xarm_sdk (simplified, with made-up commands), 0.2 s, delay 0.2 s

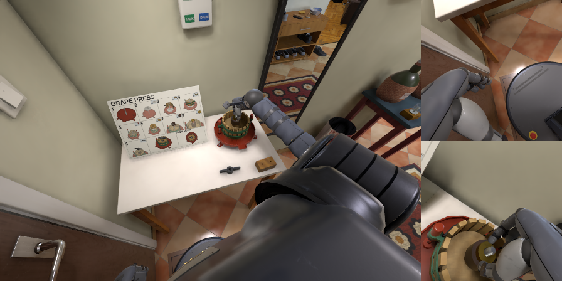R 492 -548 139, 4 -2 -100, 89 -44 4, 21, tips 15 20 125, 15 67 126, 7 45 62, -10 43 56, -22 41 51. L 180 129 60, -48 -8 -87, -87 13 47, 96, tips 15 12 123, 21 -106 124, 4 -106 125, -13 -107 122, -28 -104 102. Base. Head -39 53. Camera 90 -76 743, 48 -36 -80, -63 -78 -2
right.set_servo_cartesian([492.1, -548.0, 139.2, 177.8, 0.0, 63.6])
right.set_gripper_position(187)
right.move_thumb(14.6, 19.7, 124.6)
right.move_index(14.7, 66.6, 125.9)
right.move_middle(6.7, 45.1, 62.3)
right.move_ring(-10.4, 42.7, 55.6)
right.move_little(-21.8, 41.5, 50.6)
left.set_servo_cartesian([180.1, 129.3, 59.7, 151.8, -7.6, -94.2])
left.set_gripper_position(850)
left.move_thumb(15.1, 12.0, 123.1)
left.move_index(21.1, -105.7, 124.2)
left.move_middle(4.0, -106.3, 125.3)
left.move_ring(-12.5, -106.9, 121.6)
left.move_little(-28.1, -104.4, 102.2)
base.move(0.0, 0.0, 0.0)
head.move(-38.9, 52.9)

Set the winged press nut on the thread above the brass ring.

right.set_servo_cartesian([484.1, -544.0, 172.8, 178.1, -0.3, 65.1])
right.set_gripper_position(384)
right.move_thumb(14.6, 5.8, 124.5)
right.move_index(14.8, 85.2, 125.8)
right.move_middle(6.7, 44.1, 68.3)
right.move_ring(-10.4, 41.0, 60.8)
right.move_little(-21.3, 39.8, 55.2)
left.set_servo_cartesian([180.0, 129.6, 59.6, 151.8, -7.6, -94.2])
left.move_middle(4.0, -106.2, 125.3)
base.move(-0.1, 0.0, 0.0)
